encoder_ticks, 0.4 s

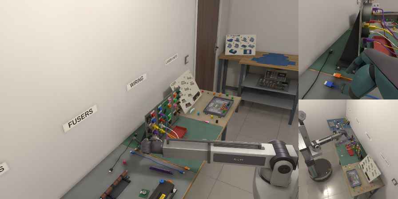R joints -8 88 229 -51 -72 133, 867 -44 934, 64 -14 -76, -21 -98 0, 11, tips 15 26 122, 15 69 123, 6 36 87, -9 32 79, -18 32 70. Torso joints 601. Base. Camera 315 1066 1964, 34 -81 -47, -94 -35 -6
1961,3049,229,1465,1227,3566,11,15,26,122,15,69,123,6,36,87,-9,32,79,-18,32,70,601,0,0,2048

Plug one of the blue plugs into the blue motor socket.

1962,3047,238,1467,1227,3560,11,15,26,122,15,69,123,6,36,87,-9,31,77,-18,33,71,601,0,0,2048
